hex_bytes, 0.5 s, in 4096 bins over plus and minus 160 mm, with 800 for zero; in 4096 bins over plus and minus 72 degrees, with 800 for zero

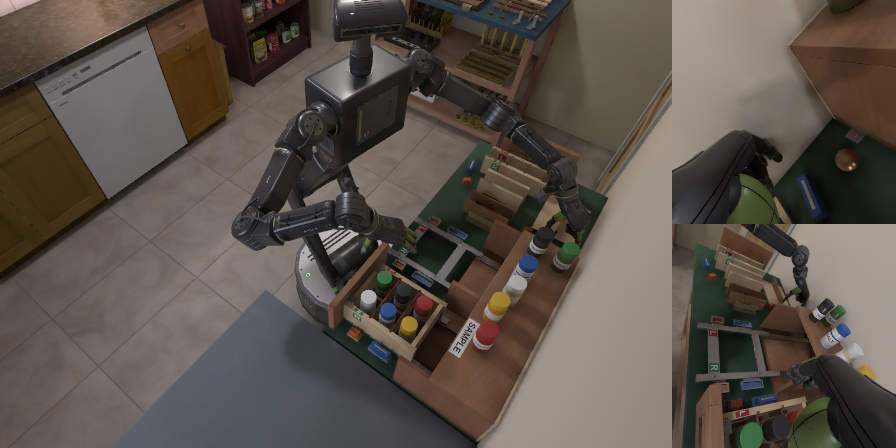R 125 950 657, 0 100 0, 98 0 22, 96, tips 15 -12 123, 21 106 124, 4 106 125, -13 107 122, -28 104 102. L 703 1136 819, 0 100 0, -59 0 81, 59, tips 15 4 124, 15 -97 125, 6 -44 75, -10 -40 66, -21 -39 60. Base. Camera 1213, 0 79 61, 100 1 0

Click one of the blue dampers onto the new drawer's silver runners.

8037FF7FC8008008000008008008008008008008008008008008008008008008007FF8028F8800800800631800800800800800800800800800800800800800800800800800800
